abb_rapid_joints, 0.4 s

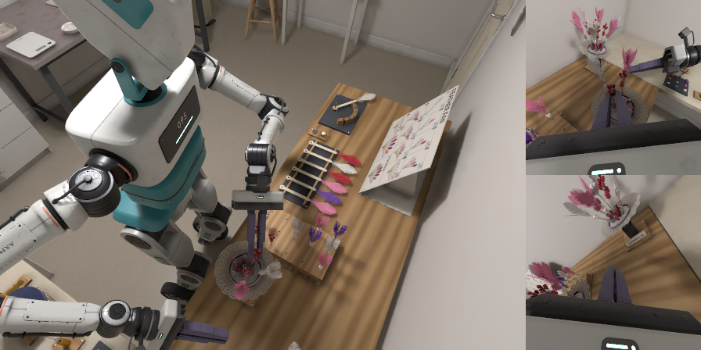R joints 79 118 -121 133 139 7 -12, 376 -398 136, 84 20 -50, -30 -59 -75, 4. L joints 56 11 -67 109 53 -60 27, 399 -197 204, 19 -78 -60, -88 -40 24, 11. Torso joints 373. Base. Camera 516 -488 1006, -18 55 -82, 96 29 -1
T_ROB_R: MoveAbsJ [79.2,118.2,-120.7,133.3,139.0,7.4,-11.6], vmax, fine, tool0;
T_ROB_R: g_MoveTo 3.8;
T_ROB_L: MoveAbsJ [55.9,10.8,-67.1,108.9,52.8,-60.4,27.1], vmax, fine, tool0;
T_ROB_L: g_MoveTo 11.1;
Set_torso [372.5];
Set_base [0.0,0.0,0.0];

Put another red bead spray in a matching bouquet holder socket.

T_ROB_R: g_MoveTo 6.9;
T_ROB_L: MoveAbsJ [55.2,10.9,-67.6,108.9,52.1,-59.9,27.0], vmax, fine, tool0;
T_ROB_L: g_MoveTo 8.2;
